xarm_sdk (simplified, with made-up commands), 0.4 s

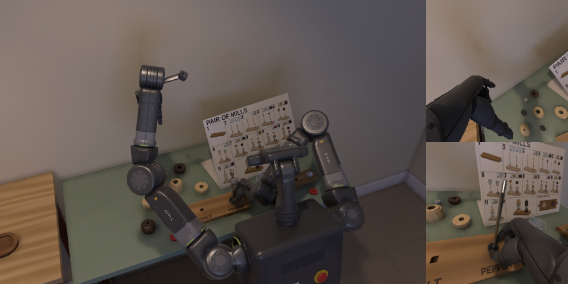R 417 21 36, 29 41 -87, 86 -51 5, 7, tips 15 30 124, 17 59 125, 7 45 63, -10 43 56, -22 41 51. L 575 255 408, 0 0 -100, -100 0 0, 72, tips 15 12 123, 16 -105 124, 6 -44 74, -10 -40 66, -21 -39 60. Base. Camera -531 452 1164, 73 -27 -63, -36 -93 -2
right.set_servo_cartesian([417.4, 20.5, 36.4, 176.7, -29.7, 61.1])
right.set_gripper_position(64)
right.move_thumb(15.2, 29.8, 124.3)
right.move_index(16.5, 59.2, 125.1)
right.move_middle(6.8, 44.9, 62.8)
right.move_ring(-10.0, 42.6, 56.3)
right.move_little(-21.9, 41.4, 51.1)
left.set_servo_cartesian([574.5, 254.9, 408.3, 180.0, -0.1, -90.0])
left.set_gripper_position(636)
left.move_thumb(15.1, 12.3, 123.0)
left.move_index(15.6, -105.5, 123.8)
left.move_middle(6.1, -43.6, 74.4)
left.move_ring(-10.1, -39.8, 66.2)
left.move_little(-21.3, -39.0, 60.1)
base.move(0.0, 0.0, 0.0)

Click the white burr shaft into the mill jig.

right.set_servo_cartesian([409.4, 5.2, 66.9, 176.7, -29.6, 61.6])
right.set_gripper_position(223)
right.move_thumb(15.1, 19.0, 124.4)
right.move_index(15.5, 74.2, 125.1)
right.move_middle(5.8, 44.1, 70.6)
right.move_ring(-9.9, 40.7, 64.1)
right.move_little(-21.1, 39.6, 58.4)
left.set_servo_cartesian([574.5, 255.2, 408.2, 180.0, -0.1, -90.0])
left.move_thumb(15.0, 12.0, 123.1)
left.move_index(15.7, -105.7, 124.2)
left.move_middle(6.1, -43.6, 74.3)
left.move_little(-21.6, -38.3, 60.5)
base.move(-0.1, -0.1, 0.0)
